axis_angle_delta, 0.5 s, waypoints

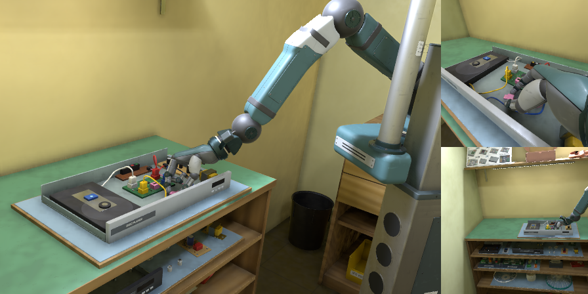R 43 676 29, -47 42 -78, 66 75 1, 6, tips 15 31 124, 15 62 126, 7 44 74. Base. Camera -882 891 490, 89 -31 -33, -29 -95 10

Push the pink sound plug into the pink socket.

position: 0.1 0.0 0.0; gripper: 0.0; thumb: 0.0 0.7 -0.1; index: 0.1 -0.8 -0.1; middle: 0.0 0.0 -0.3
base: 0.0 0.0 0.0
